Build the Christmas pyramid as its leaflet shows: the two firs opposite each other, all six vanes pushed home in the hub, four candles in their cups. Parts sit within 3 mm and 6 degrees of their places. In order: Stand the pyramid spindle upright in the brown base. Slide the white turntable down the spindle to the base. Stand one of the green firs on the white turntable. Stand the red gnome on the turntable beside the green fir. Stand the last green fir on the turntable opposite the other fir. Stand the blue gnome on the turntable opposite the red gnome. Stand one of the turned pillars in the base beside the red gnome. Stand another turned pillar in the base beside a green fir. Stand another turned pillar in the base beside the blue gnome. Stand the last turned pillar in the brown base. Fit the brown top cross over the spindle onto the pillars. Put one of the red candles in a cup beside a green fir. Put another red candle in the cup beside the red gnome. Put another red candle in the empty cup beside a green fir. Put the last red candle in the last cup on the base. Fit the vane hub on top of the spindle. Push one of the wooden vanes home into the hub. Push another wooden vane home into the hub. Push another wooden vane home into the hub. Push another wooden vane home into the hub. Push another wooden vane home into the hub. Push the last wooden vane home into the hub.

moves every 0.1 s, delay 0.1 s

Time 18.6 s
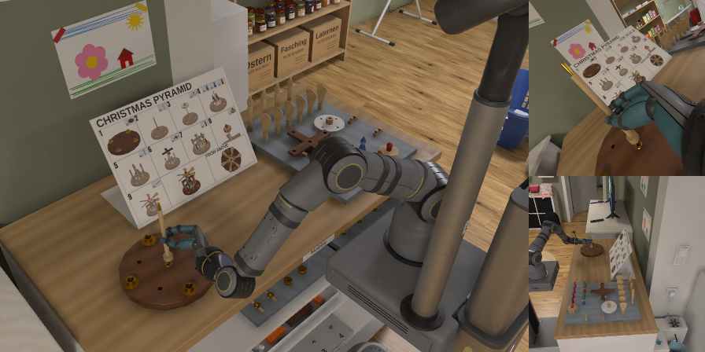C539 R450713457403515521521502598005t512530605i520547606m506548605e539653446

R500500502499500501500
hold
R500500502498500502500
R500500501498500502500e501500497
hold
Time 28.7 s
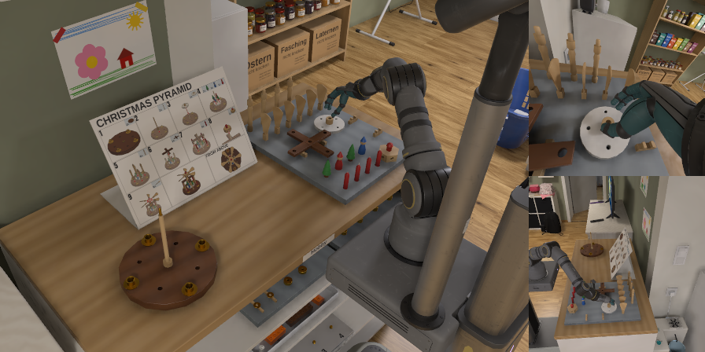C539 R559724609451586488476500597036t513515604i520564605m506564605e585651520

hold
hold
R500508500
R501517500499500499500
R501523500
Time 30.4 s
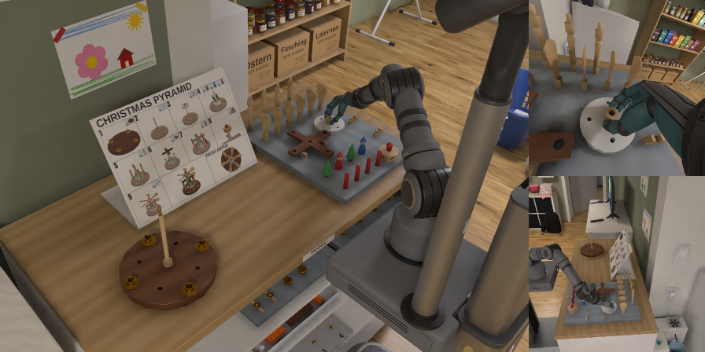C539 R559732609452587488476500597022t513522604i520555605m505557605e585654522

Rt500501500i499500500m500495500
Rt500498500i500501500m500495500
Rt500501500i500498500m500499500
Rt500507499i500494499m500498499
Rt501513497i499492498m499496498
Rt501515496i499492497m499494497
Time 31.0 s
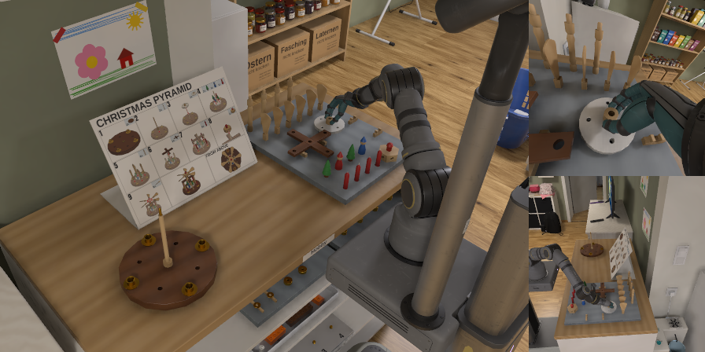C539 R559732609452587488476500597018t513522604i520553606m506553605e585654522

R500499500
R500491500i498492497
R500482500
R500482500t501510498i499494499m500497500
hold
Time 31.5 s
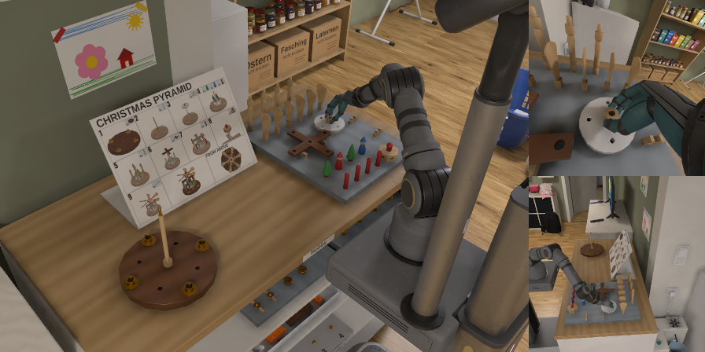C539 R559730609452587487476501597016t513523604i520552605m505552604e585653522

R499494500m500497499
Rt501509498i499493498m500496498
hold
R500499500
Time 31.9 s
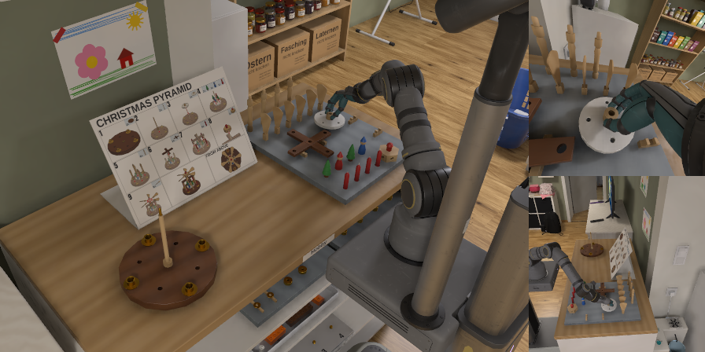C539 R559727609452587487476501597017t513523604i521553606m505553605e584652521

R500498499
R499490495501499501500
R497481489503499502500
R492473475504498504500
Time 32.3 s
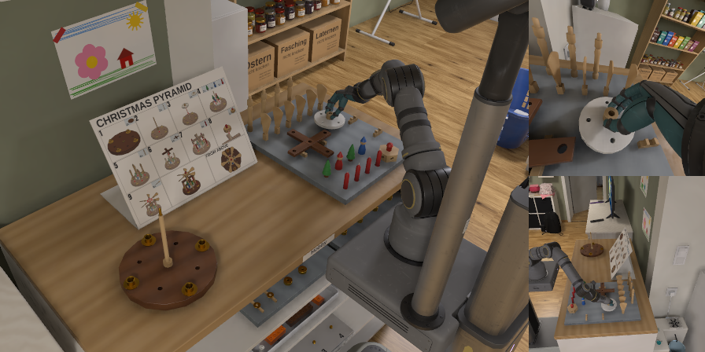C539 R559727609452587487476500597017t513523605i521552606m505552605e584651520

R486470459506498505500
R479472446506498506500
R473477438507498507500t502511497i498493498
R468482435506497507500t502513496i498492497m500495498
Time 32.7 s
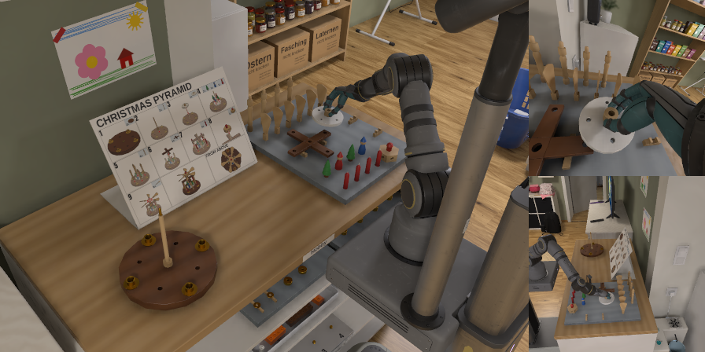C539 R555718599448585492474494596017t513523605i521552606m505552605e585640512

R464486435506497506500t502514496i498491497
R459488437505498506500
R455489440505498506500
R451490443505498506500
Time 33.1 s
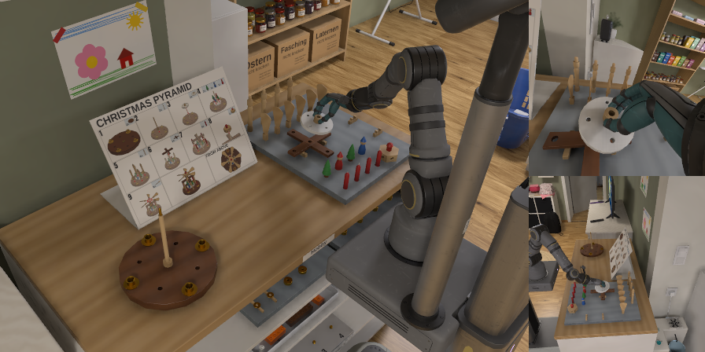C539 R544713580442581497473485595016t513524604i520552606m505552605e586629499

R449490446505498506500t502512497i499492498m500496499
R446491449504499506500t502509498i499493498m500497499
R444490451504499506500
R441490454503500506500
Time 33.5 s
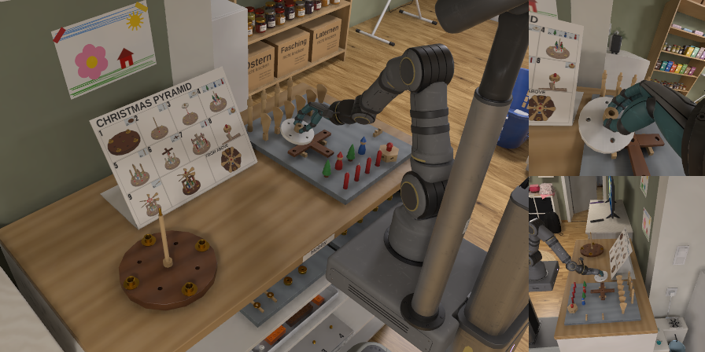C539 R528710563437577500473478594016t513523604i521553606m506553605e584624489

R440490456503500506500
R439490458503500505500
R439489460503500505500t502511497m500496499
R438488460502500505500t502510497m500497499
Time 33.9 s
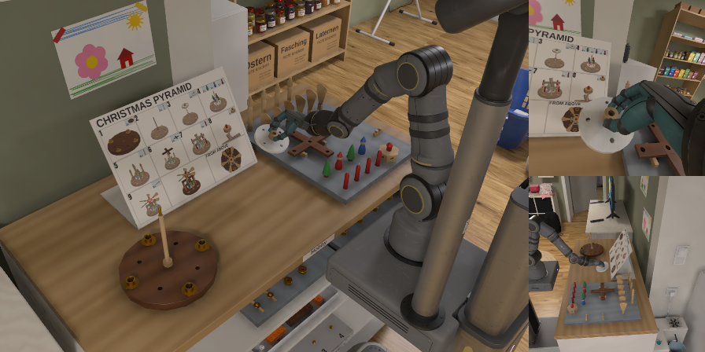C539 R510706549432573503474472593017t513523605i521552606m505552605e581622483

R438488461502500505500t502512497
R437487460502500504500t502513496i498491497m500496498
R438486460502501504500t502514496
R439485459501501504500
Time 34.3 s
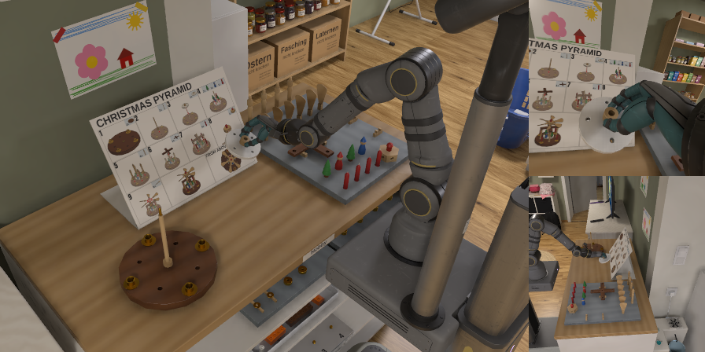C539 R490702537429570505475468592016t513523604i521552606m506552605e575623480

R440484458
R441484457500501502500
R442482456500501502500
R445480454499501501500
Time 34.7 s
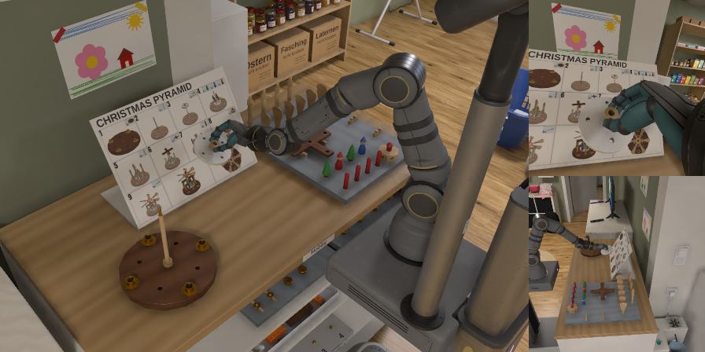C539 R471698524427568506477466591016t513523604i520552606m506552605e568625477

R448479451498502500500
R453476447497502499500
R458474444497502498500
R466471440496502496500
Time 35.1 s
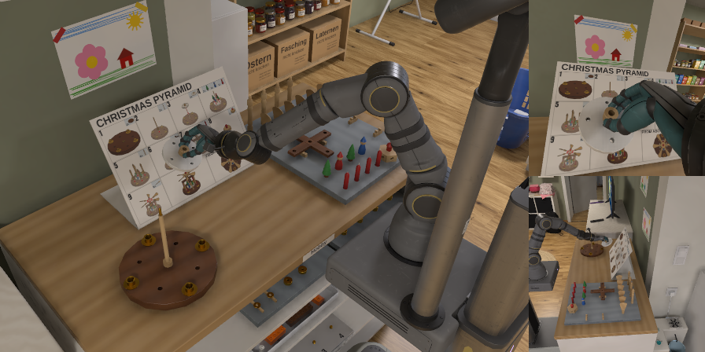C539 R454692510426567507479467592016t513523604i520552606m506552605e561628473

R474470437494502494500
R483469435493502492500
R491469433492502490500
R499471432490503488500
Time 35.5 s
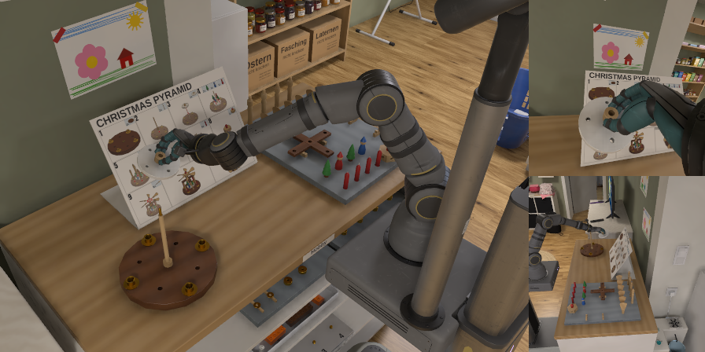C539 R444683491430571506480473594016t513523604i520552606m506552605e558629468

R506473432489503486500
R511479436488503484500
R514487444487503484500
R512498459488502485500
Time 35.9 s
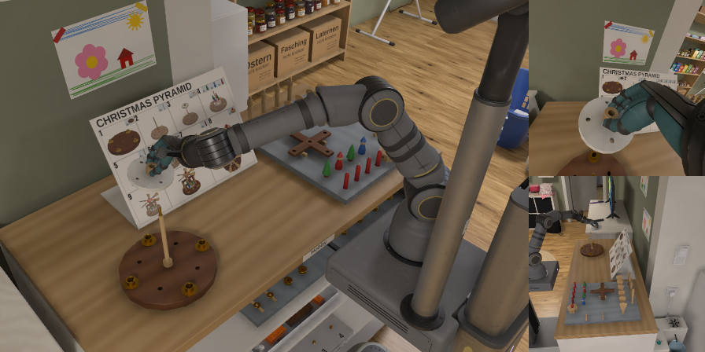C539 R445674470440580500481485597016t513523604i520552606m506552605e556630464

R509506474490502487500
R506508486
R503505494
hold
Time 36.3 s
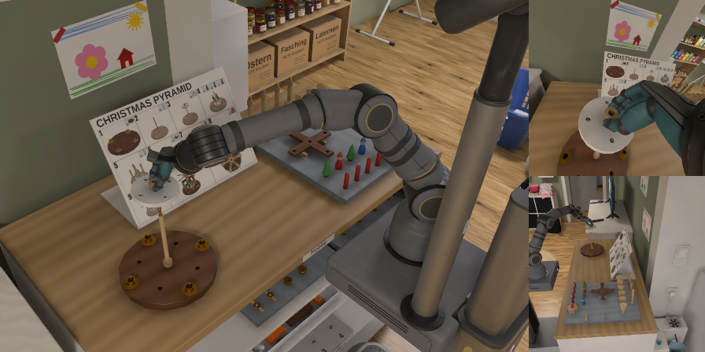C539 R448675458452587492482499598016t513523604i520552606m506552605e552633463

hold
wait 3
R501499502
R501499503
hold
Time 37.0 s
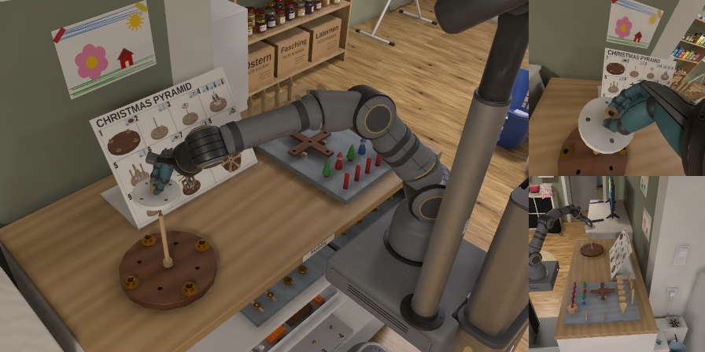C539 R449676458453588491482500598016t513523604i520552606m506552605e552633463

hold
hold
hold
R501509501500500499500
R501519501501500498500
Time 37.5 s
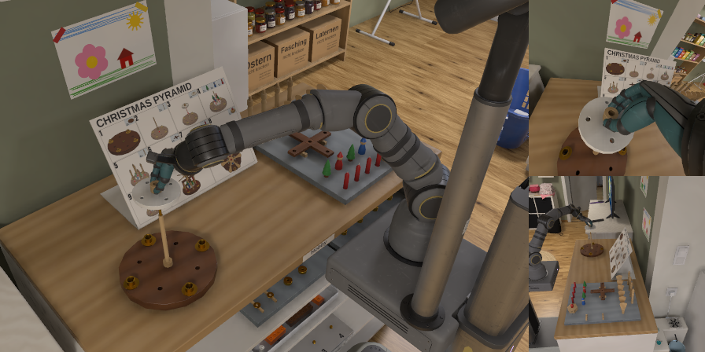C539 R449676458453588491482500598016t513523604i520552606m506552605e552633463

R501529502
R501532502500500498500
R501527504496500498500t503510498i498492498m499498500
R500520505492500498500
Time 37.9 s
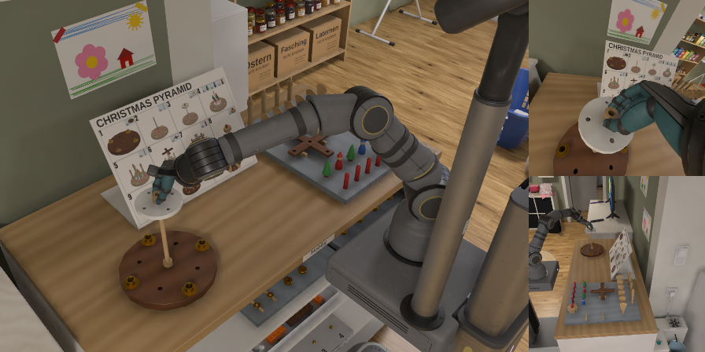C539 R449684458455589492482500598016t513523604i520552606m506552605e551634463

R500513506490500498500
R500508506490500499500t502510497i499492497m500498499
R500504505492500499500
hold
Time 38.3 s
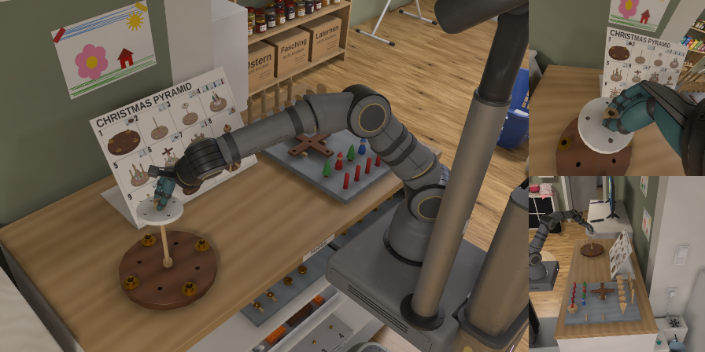C539 R449689459457589483482510598017t514523605i520553606m505552605e550635465

hold
hold
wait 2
R501500501501500500500
R501500501501500499500t500510498
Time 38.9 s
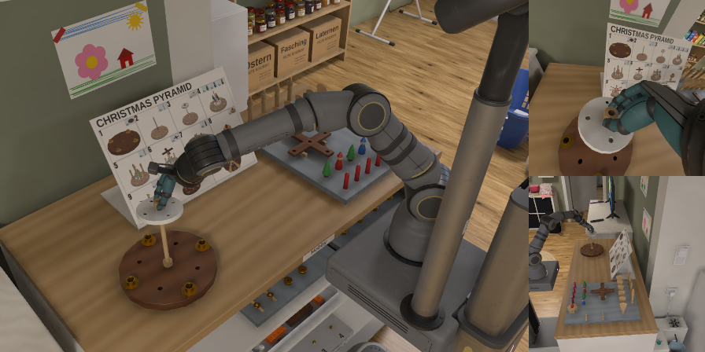C539 R449689460457588481482513598017t514523604i520553606m505552605e550634466

R501500500502500499500
R500500500502500498500
hold
R500500501502500498500
